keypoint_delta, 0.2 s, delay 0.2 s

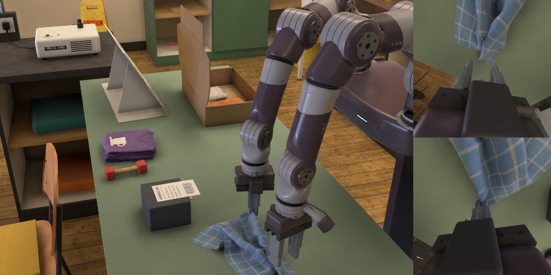R 113 777 1073, 0 100 1, -100 0 -6, 2. L 165 751 863, -4 100 -2, 82 5 56, 42. Base. Camera 815, 0 47 89, 100 1 0

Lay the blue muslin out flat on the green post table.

R500500500504500500495500500 L501511498504502488491500512
